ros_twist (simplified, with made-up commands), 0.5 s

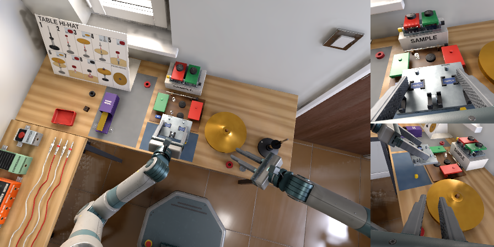R 492 -107 154, 34 72 -60, 90 -43 -1, 26. L 556 176 100, 81 -1 -59, -2 -100 0, 101. Base. Camera 313 74 1051, 27 6 -96, 25 -97 1

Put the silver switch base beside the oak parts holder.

right_twist: {linear: {x: -0.001, y: 0.001, z: 0.000}, angular: {x: 0.00, y: 0.00, z: 0.00}}
right_gripper: {position: 0.026}
left_twist: {linear: {x: -0.059, y: 0.062, z: -0.110}, angular: {x: -0.01, y: 0.00, z: 0.01}}
left_gripper: {position: 0.090}
cmd_vel: {linear: {x: 0.000, y: 0.000}, angular: {z: 0.000}}
